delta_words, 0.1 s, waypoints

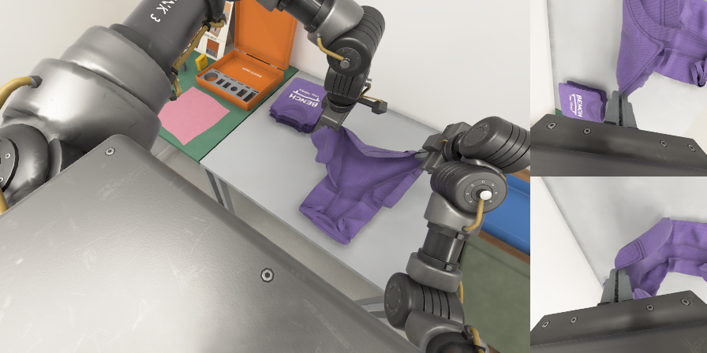R 393 470 347, 9 84 53, -52 49 -69, 2. L 204 494 469, 19 94 27, -57 33 -75, 2. Base. Camera 717, 0 86 52, 100 0 0

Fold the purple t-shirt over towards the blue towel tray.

R right 10 down 22 away 9 tipaway 1 close 2 L right 7 down 20 away 8 tipaway 0 close 2 B499500500
